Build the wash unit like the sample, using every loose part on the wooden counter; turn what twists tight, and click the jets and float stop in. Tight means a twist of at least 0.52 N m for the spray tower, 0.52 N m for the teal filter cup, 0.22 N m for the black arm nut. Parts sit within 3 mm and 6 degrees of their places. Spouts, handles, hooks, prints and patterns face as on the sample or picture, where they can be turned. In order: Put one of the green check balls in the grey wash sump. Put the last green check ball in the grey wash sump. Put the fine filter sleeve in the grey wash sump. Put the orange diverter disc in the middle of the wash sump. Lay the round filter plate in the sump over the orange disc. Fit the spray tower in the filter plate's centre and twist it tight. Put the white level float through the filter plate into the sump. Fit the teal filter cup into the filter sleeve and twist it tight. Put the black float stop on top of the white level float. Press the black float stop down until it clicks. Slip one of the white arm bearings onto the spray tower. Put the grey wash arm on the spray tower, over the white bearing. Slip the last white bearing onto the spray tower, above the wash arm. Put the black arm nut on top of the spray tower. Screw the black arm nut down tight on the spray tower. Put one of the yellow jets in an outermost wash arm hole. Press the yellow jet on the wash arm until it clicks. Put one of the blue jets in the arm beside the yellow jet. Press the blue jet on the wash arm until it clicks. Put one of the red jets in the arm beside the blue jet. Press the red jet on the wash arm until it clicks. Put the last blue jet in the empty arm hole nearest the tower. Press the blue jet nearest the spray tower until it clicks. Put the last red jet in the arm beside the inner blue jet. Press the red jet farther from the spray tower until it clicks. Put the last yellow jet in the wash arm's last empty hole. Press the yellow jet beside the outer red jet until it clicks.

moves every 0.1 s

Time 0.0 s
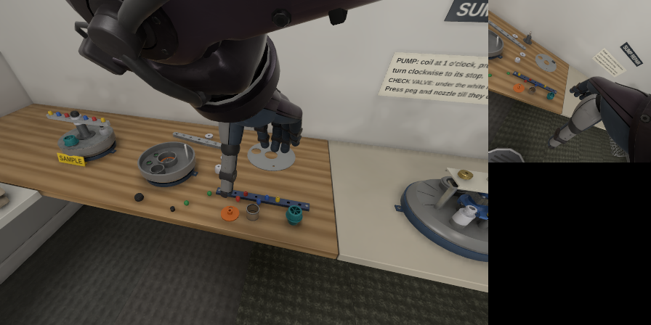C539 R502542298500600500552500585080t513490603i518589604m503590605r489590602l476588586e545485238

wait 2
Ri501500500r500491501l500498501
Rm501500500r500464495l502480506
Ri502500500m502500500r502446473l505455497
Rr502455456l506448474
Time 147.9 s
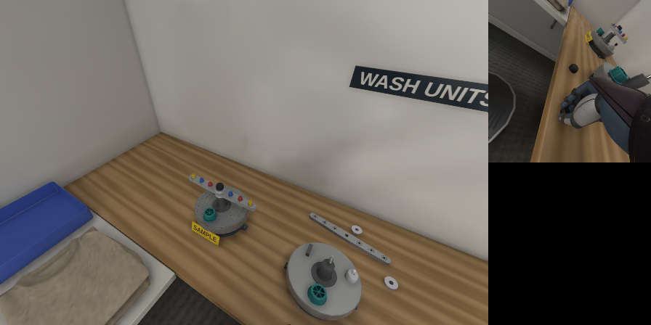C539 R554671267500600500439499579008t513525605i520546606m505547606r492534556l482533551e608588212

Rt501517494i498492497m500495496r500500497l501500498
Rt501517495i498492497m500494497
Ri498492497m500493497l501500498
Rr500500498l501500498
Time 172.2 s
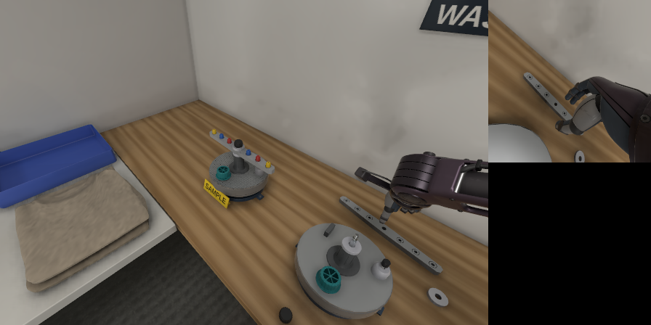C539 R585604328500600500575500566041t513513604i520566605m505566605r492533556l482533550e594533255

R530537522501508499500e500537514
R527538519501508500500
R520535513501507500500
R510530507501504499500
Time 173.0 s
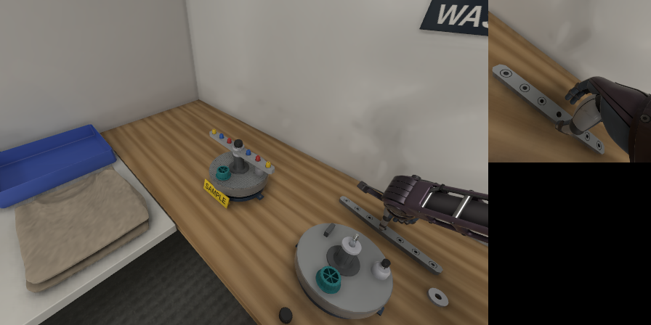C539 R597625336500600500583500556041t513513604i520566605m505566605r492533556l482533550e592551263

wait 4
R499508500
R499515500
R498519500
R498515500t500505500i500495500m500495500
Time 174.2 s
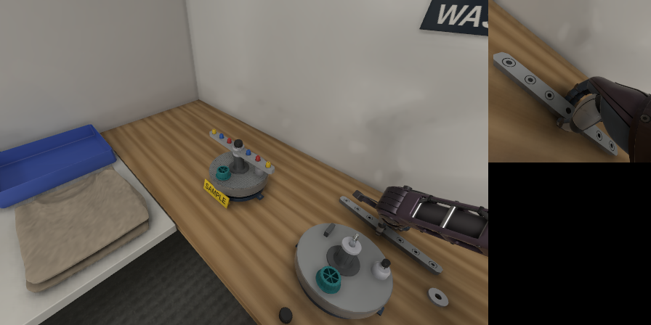C539 R597632336500600500583500556030t513518605i520561605m505561605r492533556l482533550e591556264

Rt500504500i500495500m500495500
Rt500499500i500494500m500497500
Rt500507499i499497499m500497499r500500499
Rt501516496i499494498m500494497r500500498l501500498
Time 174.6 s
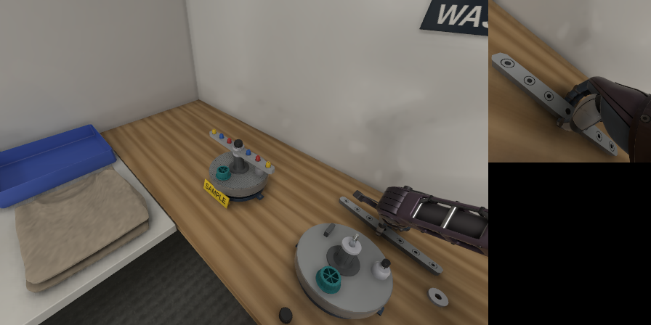C539 R597632336500600500583500556027t512517605i520556606m505557606r492533555l482533550e591556264

Rt502524493i499492497m499492496r500500497
Ri499491497
Ri499489497m499490496r500500498l501500498
R498492499r500500498
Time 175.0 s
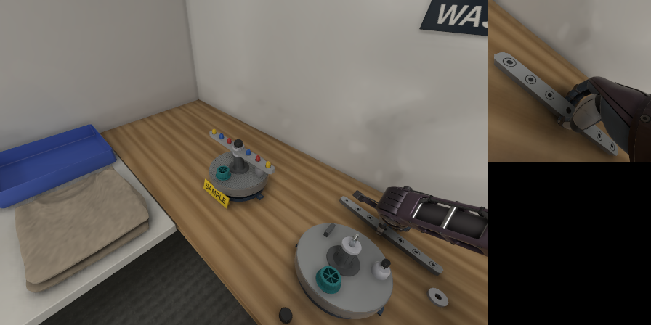C539 R597632336500600500583500556024t513521604i520557605m505557605r492533553l482533548e591556264

R497479498499499500500r500500498l500500498
R491466495500498500500
R483457489500497500500m500490497r500500498l500500498
R475456483500497500500
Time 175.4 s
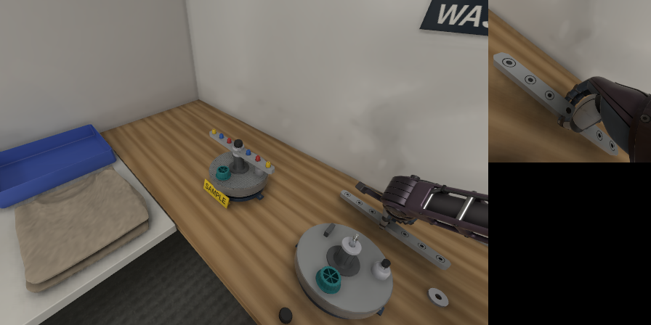C539 R594621334500600500582500558024t513520604i520557605m505557605r492533551l482533546e594549260

R470458479500496500500
R466462478500496500500i498489497r500501498l500501499e502469488
R464465476499497500500e497467491
R462467475499497500500e491462493
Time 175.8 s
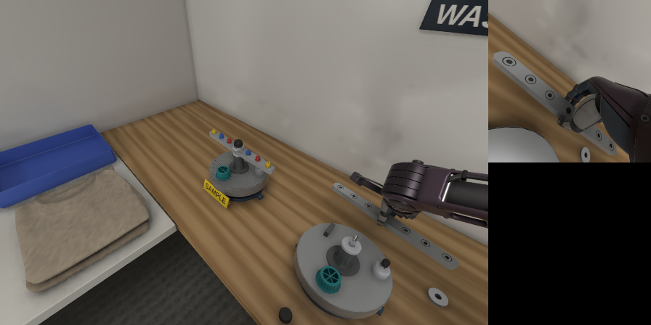C539 R581605325500600501579499562024t513520604i520557605m505557605r492534549l482534544e595536256

R462468475499496500500e487459493
R462468475500496500500e483458493
R462468474500497500500r500501499l500501499e480458492
R462471474499497500500e478461492
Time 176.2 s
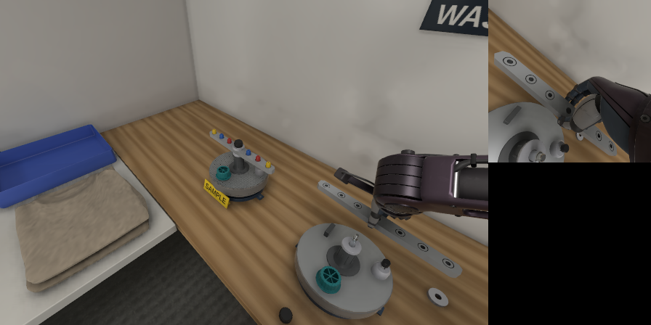C539 R567593315500600501576499565024t513520604i520557605m505557605r492534548l482534544e589519252

R462474475499496500500e475462491
R468485479e476471495
R480503487499498500500e485488502
R491512495r499501499e494501507
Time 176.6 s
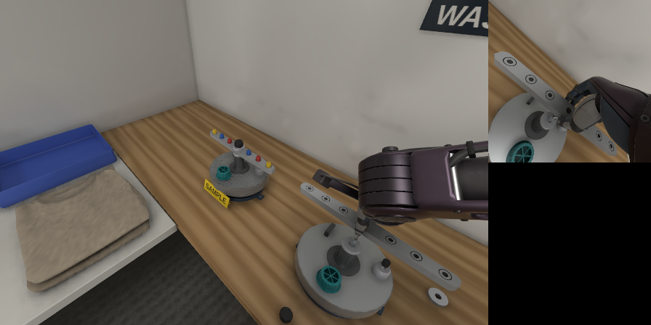C539 R555587307501600501573499568024t513520604i520557605m505557605r492535547l482535543e581508251

R497509500e499503505
Re500501501
hold
hold
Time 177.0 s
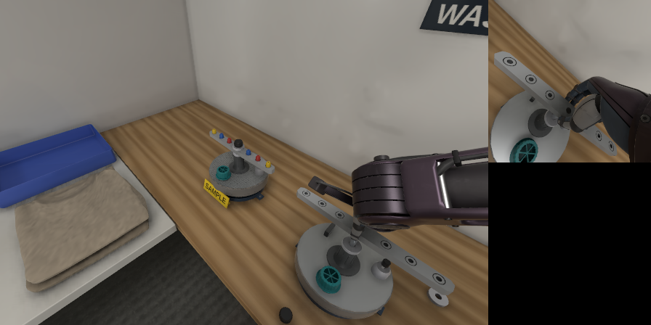C539 R555589307500600500573500569024t513520604i520557605m505557605r491536547l482535543e580509252

hold
R499500500
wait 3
R499500500
R499502500500499500500
R499503500
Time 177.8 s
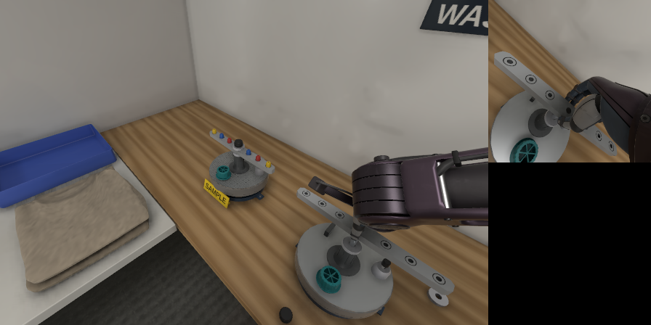C539 R555590307500600500572500569024t513520604i520557605m505557605r491536547l482535543e580509252

R499505500499499500500
R499505500
R498506500500500500500
R498505500
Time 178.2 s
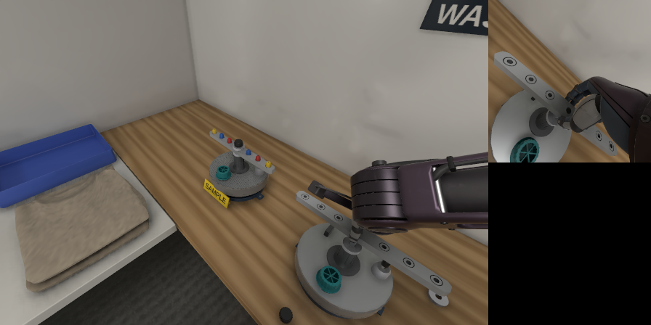C539 R555592307500600499572500570024t513520604i520557605m505557605r491536547l482535543e581511253

R499505500
R499506500
R499506500
R499505500
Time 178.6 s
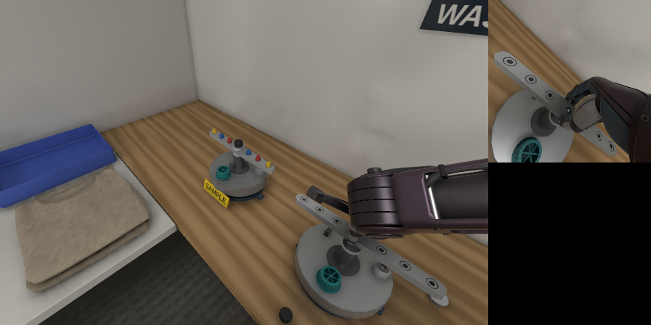C539 R555594307500600500572500570024t513520604i520557605m505557605r491536547l482535543e581512255

R499505500
R499506499
R499506499
R499506500
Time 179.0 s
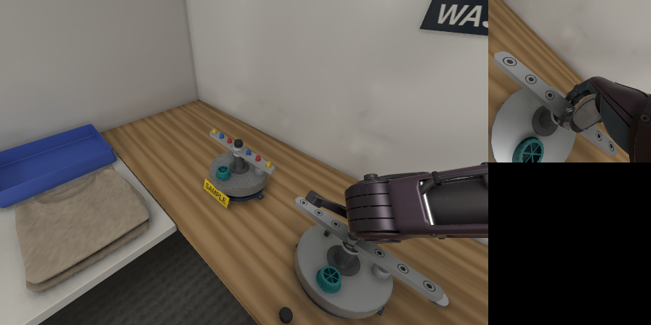C539 R555597307500600500572500570024t513520604i520557605m505557605r491536547l482535543e581514256

R499505500
R499505500
R498505500
R498506500e498501504
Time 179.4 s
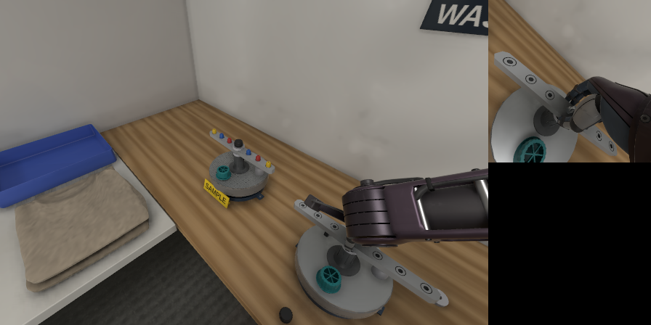C539 R555599307500600500572500570024t513520604i520557605m505557605r491536547l482535543e581515257

R499505500
R499499500
hold
hold
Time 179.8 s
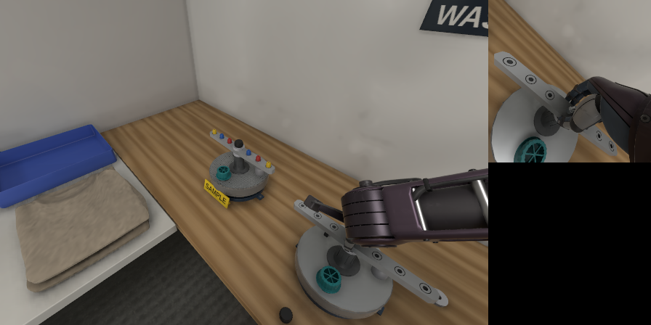C539 R555599307500600500572500570024t513520604i520557605m505557605r491536547l482535543e581515257

hold
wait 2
Rt500511498i500494499m500495499
R499500499500499500500t500501500i500499500m500499500
Rt500498500i500502500m500502500
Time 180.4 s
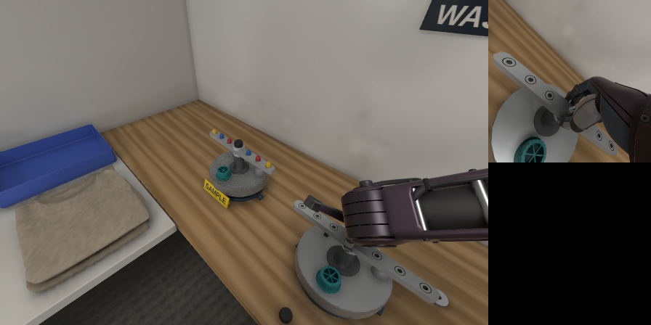C539 R555599307500600500572500570025t512519605i520558605m505558606r491536547l482535543e581515257

Rt500496500i500504500m500504500
Rt500495500i500506500m500506500r500500501l500500501
Rm500505500r500499505l501498502
Rt500498500r500499504l500498504
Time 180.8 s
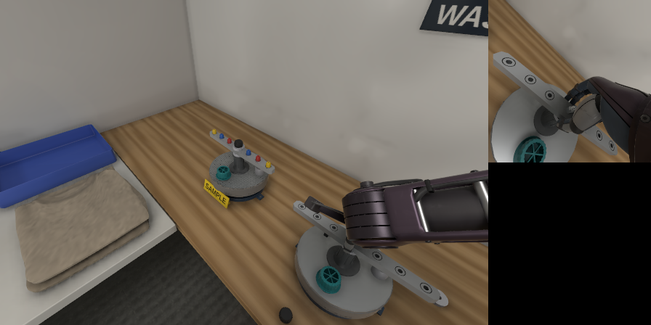C539 R555599307500600500571500570036t512515605i520563605m505563606r491535548l482534544e581515257

Rl500499503
R500493500500499500500r501498503l500500502
R501480500500496500500l500501503
R508473498500491500500r500499503
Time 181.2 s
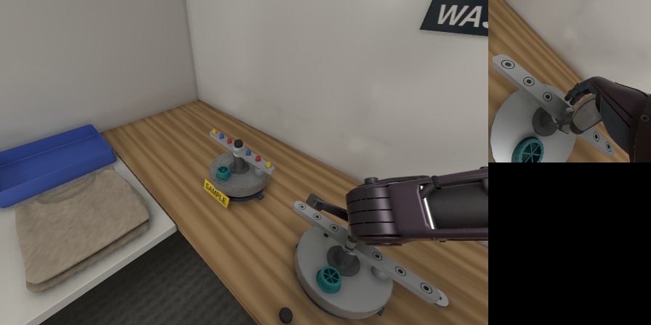C539 R555596307500600500570500572037t512514605i520564605m505564605r492533553l482533547e582513255

R518476494500485500500r500501503l501500503
R530485491500482500500l501499502e538508457
R538495490500481500500l501499501e546524454
R545504489500480500500t500494500i500506500m500506500e550539450
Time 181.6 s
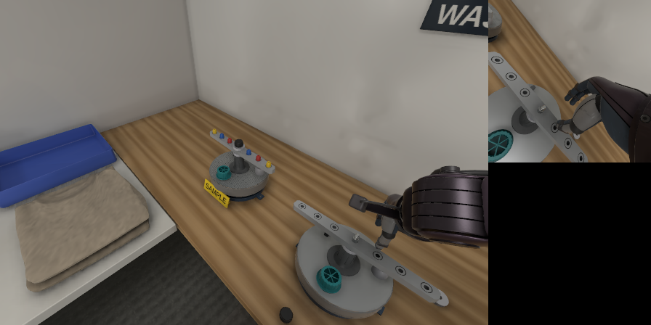C539 R564589305500600500554500584037t512514605i520564605m505564605r492534555l482533550e595515239

R549511488501480500500e544544448
R550515487501481500500e536545447
R550516487500481499500e526544451
R547519488500481499500e517538458
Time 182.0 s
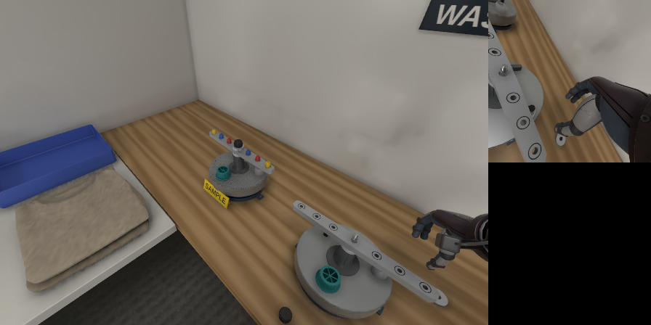C539 R586595299499600500527500596048t512509605i520570605m505570605r492534555l482533550e610533218

R543524489500481499500e511533467
R537529490501480499500e507530477
R530534492500480499500e505526486
R522539494500480499500e503521497
